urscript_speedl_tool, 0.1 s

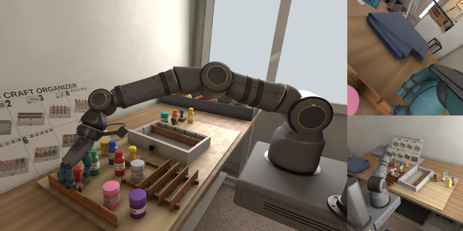R -229 338 429, 1 100 0, -51 0 -86, 15, tips 12 26 104, 18 53 105, 4 54 105. Base. Camera 421, 1 32 95, 100 -4 0

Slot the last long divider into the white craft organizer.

speedl(in_tool([0.006, 0.002, 0.118, 0.00, 0.00, 0.00]), a=5)
rq_move(206)
set_thumb([0.000, 0.000, 0.000])
set_index([0.000, 0.000, 0.000])
set_middle([0.000, 0.000, 0.000])
set_base([0.000, 0.000, 0.00])
